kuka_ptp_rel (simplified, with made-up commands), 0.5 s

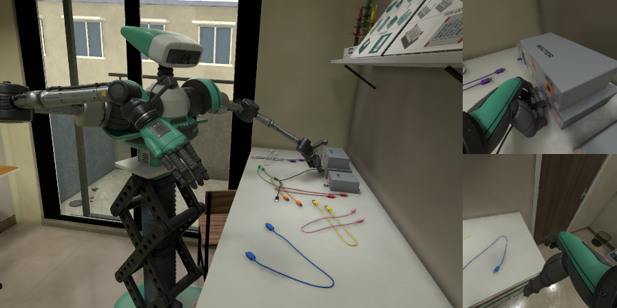R joints 68 106 -51 127 94 -54 57, 415 -336 321, 15 44 -88, 94 -34 0, 96, tips 15 -12 123, 21 106 124, 4 106 125, -13 107 122, -28 104 102. L joints 45 76 -69 65 36 -51 135, 442 733 22, 46 17 -87, 29 -96 -3, 4, tips 17 -33 106, 18 -59 108, 7 -44 65, -10 -42 58, -22 -41 52. Torso joints 342. Base. Camera 851 -860 568, -50 81 -29, 84 54 5

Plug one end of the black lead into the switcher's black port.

R: PTP_REL {A1 -0.03, A2 -0.09, A3 0.01, A4 -0.08, A5 -0.04, A6 -0.03, A7 0.00}
L: PTP_REL {A1 -0.55, A2 0.60, A3 1.25, A4 -1.42, A5 6.79, A6 3.85, A7 -3.56}
L: GRIP(0.1)
L: SET_thumb({thumb_x 0.9, thumb_y -4.5, thumb_z -3.0})
L: SET_index({index_x 0.7, index_y 3.2, index_z -2.4})
L: SET_middle({middle_x 0.0, middle_y -0.5, middle_z -2.2})
L: SET_ring({ring_x 0.1, ring_y -1.2, ring_z -2.1})
L: SET_little({little_x -0.4, little_y 0.0, little_z -1.0})
